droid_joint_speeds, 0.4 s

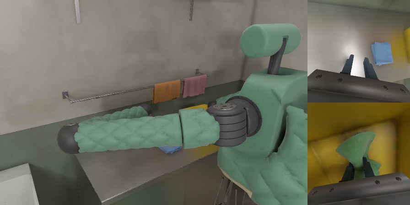R joints 66 72 -97 108 71 -64 -127, 640 -484 39, 0 0 -100, 20 98 0, 25. L joints 79 51 -97 122 51 -58 60, 723 117 212, 42 -28 -86, -40 -91 10, 30. Torso joints 921. Base. Camera -270 881 948, 70 -59 -40, -64 -77 3

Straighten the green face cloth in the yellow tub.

[-0.01, 0.01, 0.00, -0.02, 0.01, 0.02, -0.03, 0.80, 0.00, 0.00, 0.00, 0.00, 0.00, 0.00, 0.00, 0.72, 0.000, 0.000, 0.000, 0.000]
